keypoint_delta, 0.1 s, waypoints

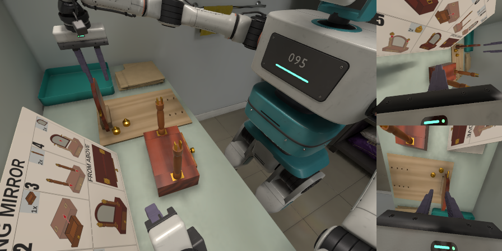R -300 322 555, -2 99 11, -92 3 -39, 39. L -58 409 141, -41 62 67, -32 -79 53, 0. Base. Camera 1367, 4 70 71, 100 -6 0

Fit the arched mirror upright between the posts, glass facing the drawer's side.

R493507483484495529485493528 L501500501499500499499500499 B499500500
